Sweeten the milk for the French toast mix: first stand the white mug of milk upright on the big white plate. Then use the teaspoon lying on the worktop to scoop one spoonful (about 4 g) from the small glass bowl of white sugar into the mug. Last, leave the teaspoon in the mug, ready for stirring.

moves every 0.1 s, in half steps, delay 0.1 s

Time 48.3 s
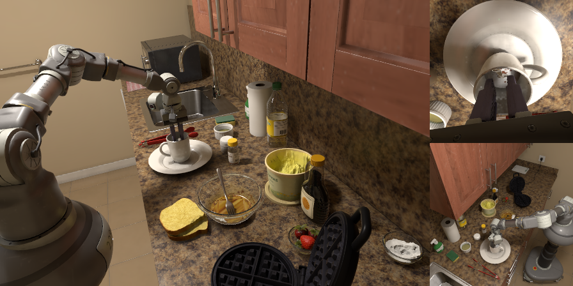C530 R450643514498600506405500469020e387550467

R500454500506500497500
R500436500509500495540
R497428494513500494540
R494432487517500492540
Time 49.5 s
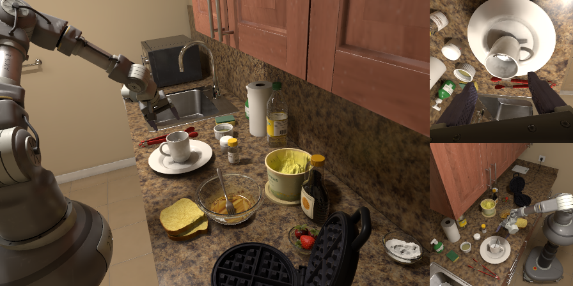C530 R444618501518587546408532478080e373514447

R485474462526502486500e459492479
R490480475519502489500
R496488488511500494500
hold
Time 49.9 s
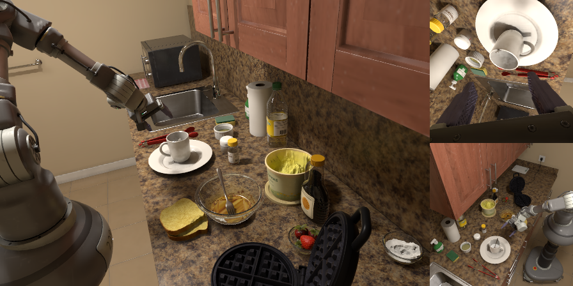C530 R440613493527575560411543485080e365511442

hold
hold
hold
hold
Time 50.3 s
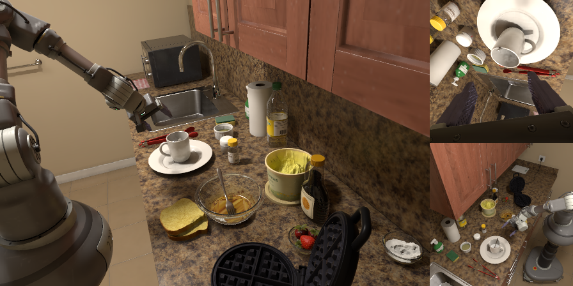C530 R441613493527574562412545486080e365511442

hold
hold
hold
hold
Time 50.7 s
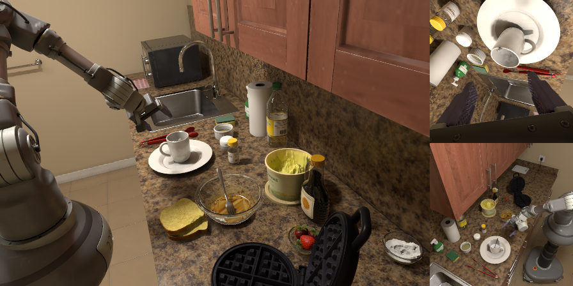C530 R441613493527574562412545486080e365511442

hold
hold
hold
hold
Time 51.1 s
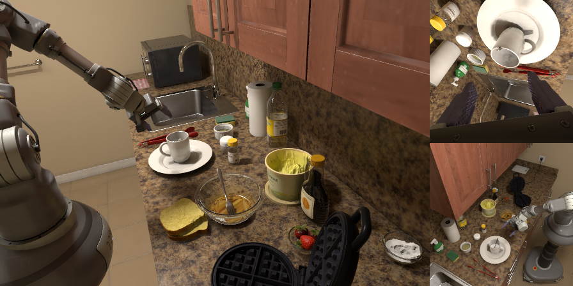C530 R441613493527574562412545486080e365511442

hold
hold
hold
hold
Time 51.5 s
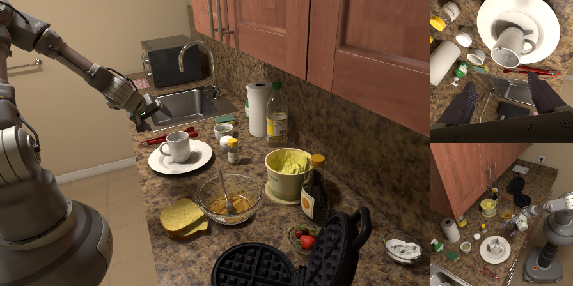C530 R441613493527574562412545486080e365511442

done
